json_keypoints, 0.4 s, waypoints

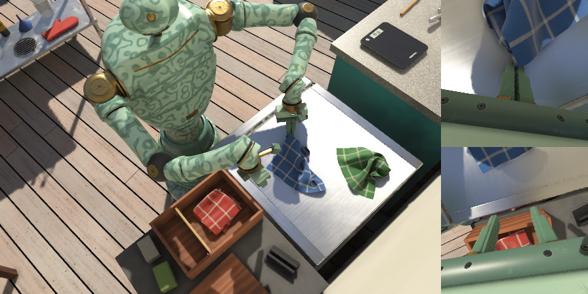R 568 -19 163, 6 18 -98, 100 -4 5, 50. L 472 234 38, 25 -18 -95, -59 -81 0, 3. Base. Camera 901 -306 1177, -43 23 -87, 62 77 -10
{"right": {"points": [561.5, -39.7, 281.0, 533.2, -17.2, 161.3, 602.9, -20.3, 164.7]}, "left": {"points": [441.6, 256.0, 152.5, 464.8, 224.5, 38.4, 478.6, 243.5, 38.4]}, "base": [0.0, 0.0, 0.000]}

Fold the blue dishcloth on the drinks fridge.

{"right": {"points": [561.2, -37.0, 280.9, 532.9, -16.1, 161.0, 602.6, -15.9, 164.9]}, "left": {"points": [435.5, 261.0, 152.1, 458.0, 230.8, 37.8, 470.3, 246.6, 37.8]}}
